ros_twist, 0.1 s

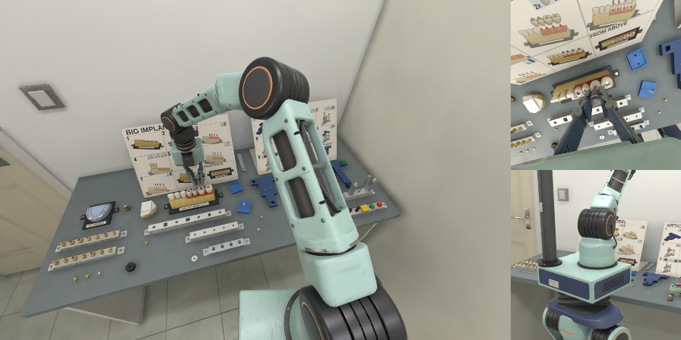R 501 343 132, 0 0 -100, 17 -99 0, 17. Base. Camera -1 133 741, 67 -2 -74, -3 -100 0

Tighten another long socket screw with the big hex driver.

twist: {linear: {x: 0.000, y: 0.000, z: 0.000}, angular: {x: 0.00, y: 0.00, z: 0.00}}
gripper: {position: 0.000}
cmd_vel: {linear: {x: 0.000, y: 0.000}, angular: {z: 0.00}}
